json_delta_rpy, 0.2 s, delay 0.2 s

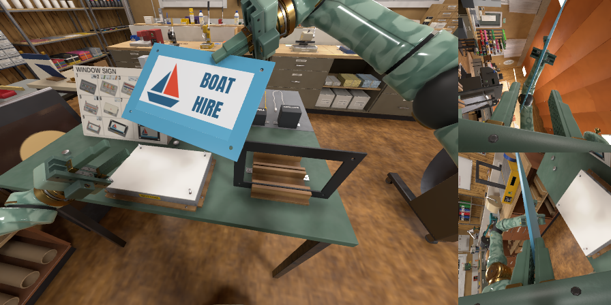R 547 21 369, -24 86 -45, 57 -25 -78, 4. L 424 254 219, 45 -80 40, -41 21 89, 40. Base. Head 0 44. Camera 181 0 450, 72 0 -70, 0 -100 0

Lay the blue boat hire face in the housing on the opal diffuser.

{"right": {"position": {"x": 2.2, "y": 12.9, "z": -12.6}, "rotation": {"roll": 1.1, "pitch": 2.8, "yaw": -0.8}, "grip": 0.00}, "left": {"position": {"x": 0.3, "y": -0.5, "z": 0.2}}}
